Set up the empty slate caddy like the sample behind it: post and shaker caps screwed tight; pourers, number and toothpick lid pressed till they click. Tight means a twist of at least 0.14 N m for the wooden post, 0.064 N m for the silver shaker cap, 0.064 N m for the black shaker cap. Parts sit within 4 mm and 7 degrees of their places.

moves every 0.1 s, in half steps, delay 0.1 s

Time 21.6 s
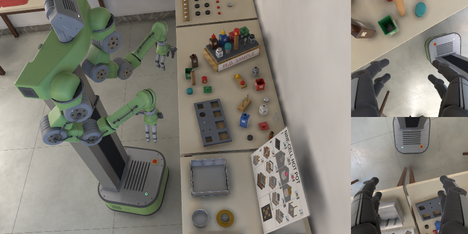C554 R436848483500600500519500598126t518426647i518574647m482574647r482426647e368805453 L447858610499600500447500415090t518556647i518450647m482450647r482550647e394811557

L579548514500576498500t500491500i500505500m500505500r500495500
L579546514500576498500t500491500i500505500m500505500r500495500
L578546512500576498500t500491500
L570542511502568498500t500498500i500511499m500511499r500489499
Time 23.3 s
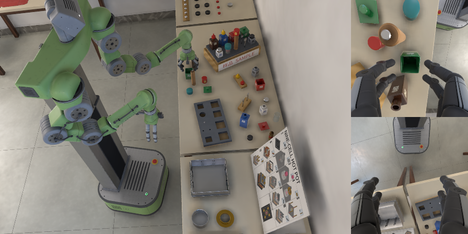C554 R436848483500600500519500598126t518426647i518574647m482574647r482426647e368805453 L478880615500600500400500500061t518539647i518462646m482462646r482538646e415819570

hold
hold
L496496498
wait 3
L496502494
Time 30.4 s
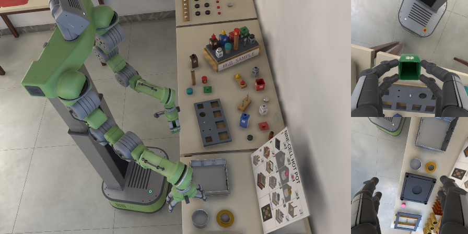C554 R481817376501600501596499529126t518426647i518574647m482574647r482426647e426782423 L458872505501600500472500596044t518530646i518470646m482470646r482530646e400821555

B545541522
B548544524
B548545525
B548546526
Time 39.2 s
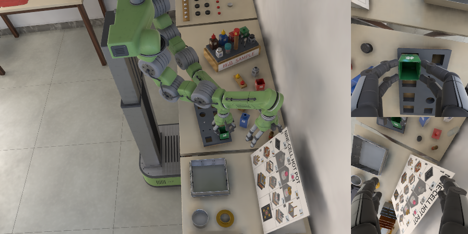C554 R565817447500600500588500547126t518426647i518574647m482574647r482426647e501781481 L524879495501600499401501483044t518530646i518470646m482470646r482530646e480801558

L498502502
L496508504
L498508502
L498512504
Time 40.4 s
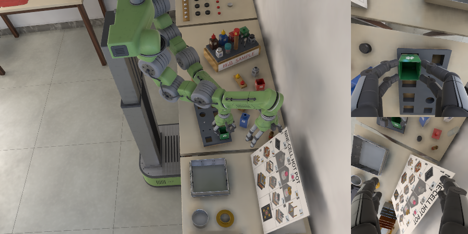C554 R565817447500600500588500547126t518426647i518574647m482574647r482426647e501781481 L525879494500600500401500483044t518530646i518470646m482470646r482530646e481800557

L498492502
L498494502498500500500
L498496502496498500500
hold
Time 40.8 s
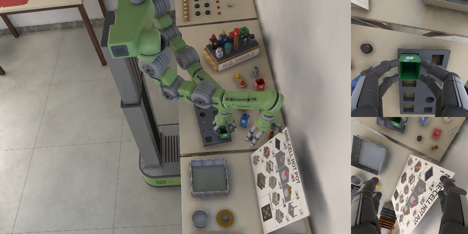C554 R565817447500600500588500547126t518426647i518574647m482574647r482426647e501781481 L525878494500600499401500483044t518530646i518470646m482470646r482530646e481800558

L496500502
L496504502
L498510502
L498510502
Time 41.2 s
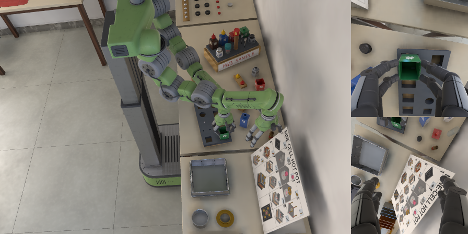C554 R565817447500600500588500547126t518426647i518574647m482574647r482426647e501781481 L524879494500600498402500483044t518530646i518470646m482470646r482530646e480801558

L498508502
L498510504
L498510504
L498508502
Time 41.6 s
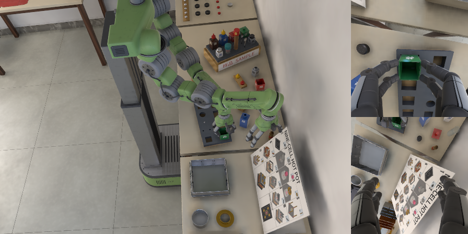C554 R565817447500600500588500547126t518426647i518574647m482574647r482426647e501781481 L525882494500600498402500483044t518530646i518470646m482470646r482530646e481801557

L498506502
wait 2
Lt500487497i500521494m500521494r500478494
L496496502t500495499i500508498m500508498r500492498
L496496502500498500500t500501500i500499500m500499500r500501500
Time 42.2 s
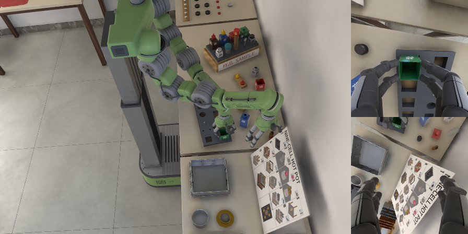C554 R565817447500600500588500547126t518426647i518574647m482574647r482426647e501781481 L525883494500600498402500483045t518531646i518470646m482470646r482531646e481801557

L498496502t500501500i500499500m500499500r500501500
L498488504498500498500t500501500i500499500m500499500r500501500
L498482508498504498500t500502500i500498500m500498500r500502500
L495478516500508500500t500504500i500495500m500495500r500505500
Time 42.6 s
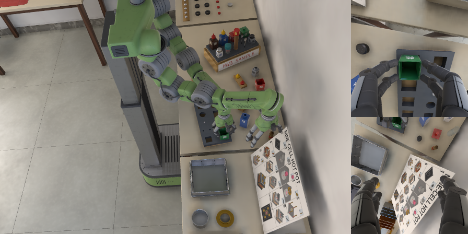C554 R565818447500600500588500547126t518426647i518574647m482574647r482426647e501781481 L525882494501600498402500482049t518533646i518468646m482468646r482533646e481802557

L493480530500512500500t500504500i500495500m500495500
L487486559500522500500
L482492589502534500500
L479498607502540500500
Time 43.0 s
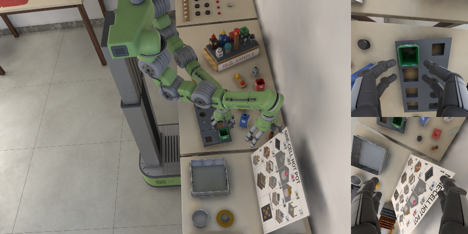C554 R565818447500600500588500547126t518426647i518574647m482574647r482426647e501781481 L523878503501600497400500495057t518537646i518464646m482463646r482537646e477805565

L479504611502542500500
L479508611502542500500
L479510609502544500500e457532574
L479512609502544500500e455530570
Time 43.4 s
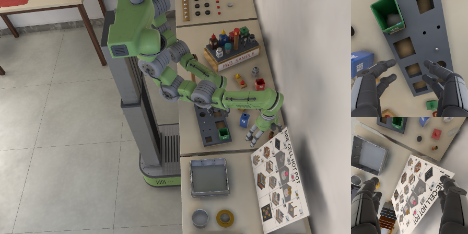C554 R565817447500600500588500547126t518426647i518574647m482574647r482426647e501781481 L519879527501600498403501526058t518537646i518463646m482463646r482537646e468813583

L479512609504542500500e453524566
L479510609504542500500e451518562
L479510611502544500500e447516558
Re502500500 L479512611502544500500e446516552
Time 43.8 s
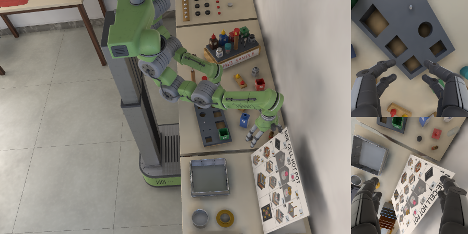C554 R565817447500600500588500547126t518426647i518574647m482574647r482426647e501781481 L515881549500600498417501555058t518537646i518463646m482463646r482537646e457818598

L479512611502542500500
L479510611502542500500
L479510607502542498500
L482512587502534498500
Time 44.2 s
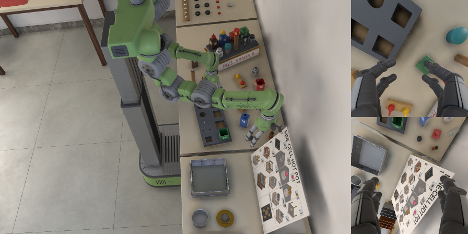C554 R565817447500600500588500547126t518426647i518574647m482574647r482426647e501781481 L511883573500600498438501578058t518537646i518463646m482463646r482537646e444821608

L487512567502526500500
L492510540502516500500
L495508516
L500508504
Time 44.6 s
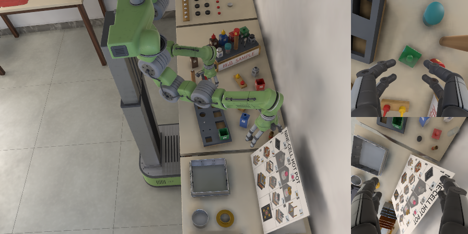C554 R565817447500600500588500547126t518426647i518574647m482574647r482426647e501781481 L509886585500600499452501588058t518537646i518463646m482463646r482537646e436821611

L500510502
L498508502
L496506502
hold
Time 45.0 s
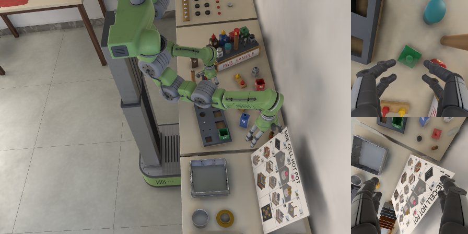C554 R565817447500600500588500547126t518426647i518574647m482574647r482426647e501781481 L509887585500600499452501588058t518537646i518463646m482463646r482537646e436822611

hold
L500500500
hold
hold
hold
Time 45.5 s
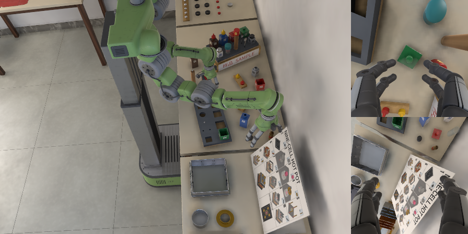C554 R565817447500600500588500547126t518426647i518574647m482574647r482426647e501781481 L509888585500600499452501588058t518537646i518463646m482463646r482537646e436822611

hold
L496502502502500500500t500498500i500502500m500502500r500497500
L496504500502502500500t500492500i500508500m500508500r500492500
L498504500t500488500i500512500m500512500r500488500
Lt500488500i500511500m500511500r500488500
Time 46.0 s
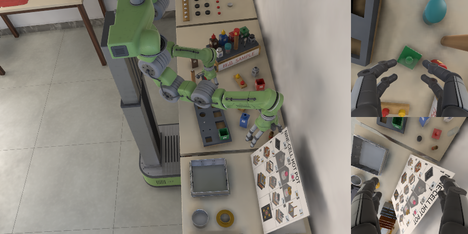C554 R565817447500600500588500547126t518426647i518574647m482574647r482426647e501781481 L509888585500600500452500588049t518532646i518467646m482467646r482533646e436822611

Lt500498500i500503500m500503500r500496500
Lt500495498i500508498m500508498r500491498
L498500502t500498500i500503500m500503500r500498500
L498502502t500497500i500503500m500503500r500497500
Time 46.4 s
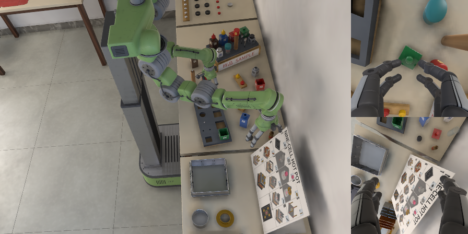C554 R565817447500600500588500547126t518426647i518574647m482574647r482426647e501781481 L509889585500600500453500588029t518523645i518478645m482477645r482522645e437822611

L498512502t500501501i500499501m500499501r500501501
L498522502t500499500i500502500m500502500r500497500
L498522502t500495499i500507498m500507498r500492498
L498516502500500500500t500499500i500501500m500501500r500499500
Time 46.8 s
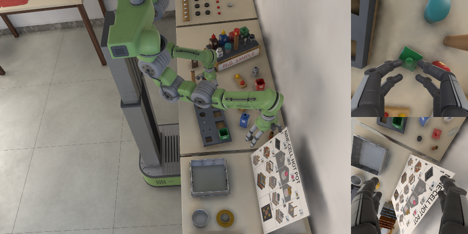C554 R565817447500600500588500547126t518426647i518574647m482574647r482426647e501781481 L509892585500600500452500588026t518521646i518479645m482479645r482520646e437823611

L498508502t500502501i500498501m500498501r500503501
Lt500503501
Li500497501
hold
Lr500501500
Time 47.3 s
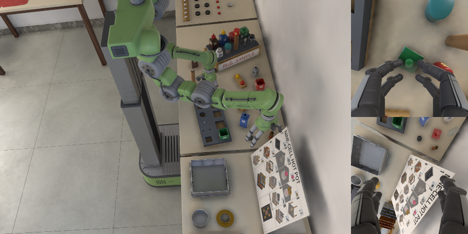C554 R565817447500600500588500547126t518426647i518574647m482574647r482426647e501781481 L509893585500600500453500588030t518523647i518477646m482478646r482522647e437824611

hold
L498500500
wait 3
Lt500495500i500505500m500505500r500494500
Lt500489500i500511500m500511500r500489500
Lt500496500i500503500m500503500r500497500
Lt500495499i500507498m500507498r500493498
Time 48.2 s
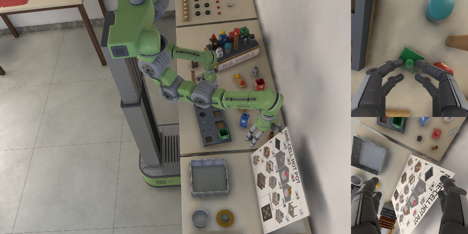C554 R565817447500600500588500547126t518426647i518574647m482574647r482426647e501781481 L509894584500600500453500588021t518518647i518481647m482481647r482518647e437824611

Lt500492497i500512496m500511496r500488496
Lt500490496i500515495m500514495r500485495
Lr500489496
L498494500t500491497
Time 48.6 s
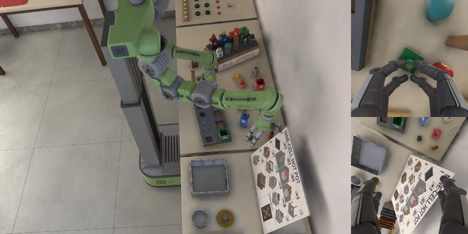C554 R565817447500600500588500547126t518426647i518574647m482574647r482426647e501781481 L509894584500600500453500588012t518514646i518486646m482493643r482506643e437824611

L500486494
L503476484500498500500
L508466462
L515460431500496500500
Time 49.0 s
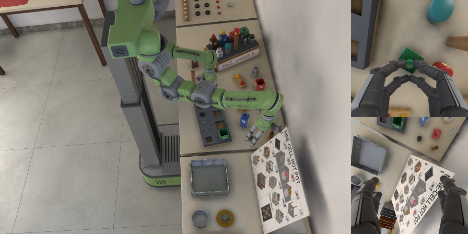C554 R565817447500600500588500547126t518426647i518574647m482574647r482426647e501781481 L510891583500600500452500588012t518514646i518486646m482493643r482506643e438823611

L518462409500494500500
L521470401500494500500
L521478397498494500500
L523480397498494500500
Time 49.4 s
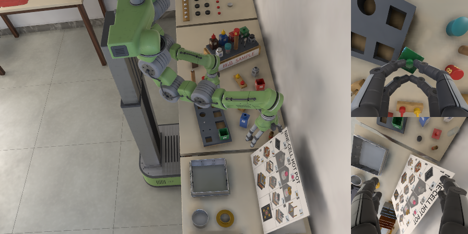C554 R565817447500600500588500547126t518426647i518574647m482574647r482426647e501781481 L513884565500600501449499586012t518514646i518486646m482493643r482506643e448821606

L521480397498492500500
L521480397498492500500
L521480399498494500500
L523480399498494500500
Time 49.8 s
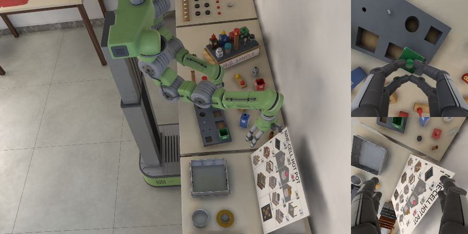C554 R565817447500600500588500547126t518426647i518574647m482574647r482426647e501781481 L519879539500600501444499583012t518514646i518486646m482493643r482506643e464816590

L523480399498494500500
L523480399498494500500
L521480399498494500500
L521480397498494498500
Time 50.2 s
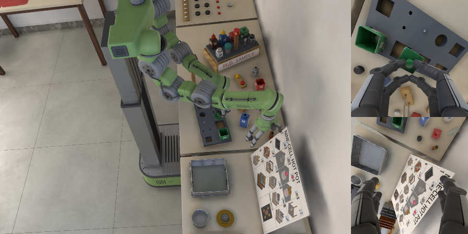C554 R565817447500600500588500547126t518426647i518574647m482574647r482426647e501781481 L523876520499600501441499580012t518514646i518486646m482493643r482506643e472811577

L520482409498494498500
L515488429
L510494454496498500500
L503498480
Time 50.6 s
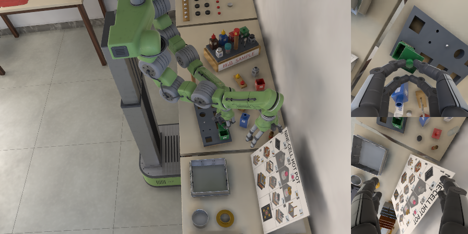C554 R565817447500600500588500547126t518426647i518574647m482574647r482426647e501781481 L527873500500600502437498578012t518514646i518486646m482493643r482506643e481801561

L500504496
L498510504
L498510504
L498510502
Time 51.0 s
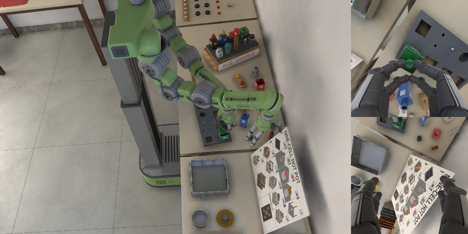C554 R565817447500600500588500547126t518426647i518574647m482574647r482426647e501781481 L528874497499600500437500578012t518514646i518486646m482493643r482506643e482800558

L498508500
L498504502
hold
hold
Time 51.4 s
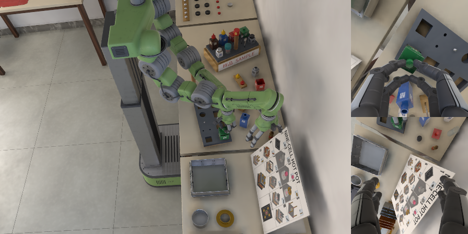C554 R565818447500600500588500547126t518426647i518574647m482574647r482426647e501781481 L528876497499600500437500578012t518514646i518486646m482493643r482506643e482800558

hold
hold
hold
hold
L498500502502498498500
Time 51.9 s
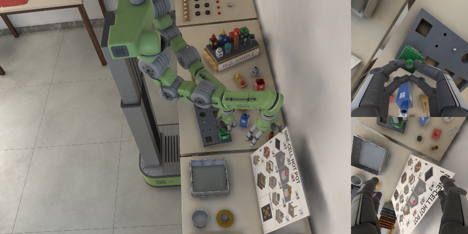C554 R565817447500600500588500547126t518426647i518574647m482574647r482426647e501781481 L528876497500600500437500578012t518514646i518486646m482493643r482506643e482801558

L496502502504496496500
L494502504504496496500
L494504504
L496506504
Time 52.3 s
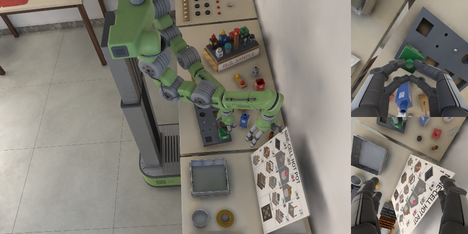C554 R565817447500600500588500547126t518426647i518574647m482574647r482426647e501781481 L528876497501600502435499576012t518514646i518486646m482493643r482506643e482800557

L498508502
L500508502
L500508502
hold
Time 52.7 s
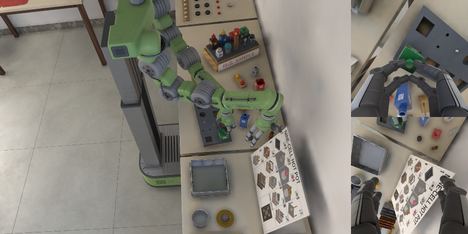C554 R565817447500600500588500547126t518426647i518574647m482574647r482426647e501781481 L528878497502600503435499576012t518514646i518486646m482493643r482506643e482801557

hold
L496500504
hold
Lt500494498i500509497m500504499r500497499
L498500502t500498499i500503499m500501499r500499499
L500498502500498500500t500501500i500499500m500499500r500501500
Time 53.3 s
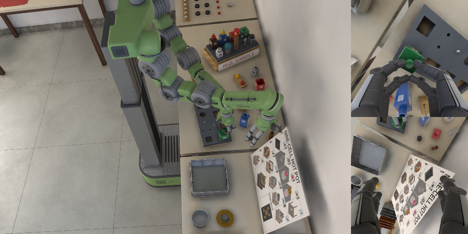C554 R565817447500600500588500547126t518426647i518574647m482574647r482426647e501781481 L528879497501600502435499576012t518514646i518486646m482493643r482506644e482801557

Lt500501500i500499500m500498500r500501500
L498498502t500502500i500498500m500498500r500502500
L498488502t500502500i500498500m500497500r500503500
L500478506t500506500i500494500m500492501r500509501
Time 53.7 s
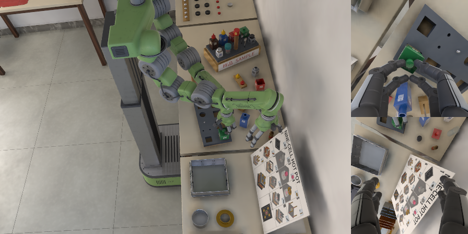C554 R565817447500600500588500547126t518426647i518574647m482574647r482426647e501781481 L528879497501600503435499576017t518516647i518484646m482491643r482508644e482801557

L505474514500496498500t500511500i500488500m500485502r500516502
L517474529500492500500t500515500i500484501m500480503r500521503
L533474556500482500500t500517500i500481500m500478502r500523502
L548474578500474500500i500487500m500483501
